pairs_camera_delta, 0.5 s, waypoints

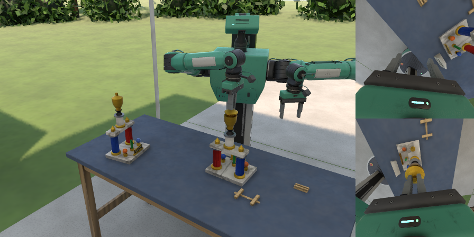R 236 -53 1327, 2 91 41, -61 34 -72, 13. L 529 -15 1432, 2 91 42, -100 5 -6, 72. Base. Camera 869, -3 -91 -42

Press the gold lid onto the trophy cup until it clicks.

R: position x=-2 y=+0 z=+0 grip=-12 | L: position x=-1 y=+0 z=+1 | base forward=+0 left=+0 turn_left=+0.0
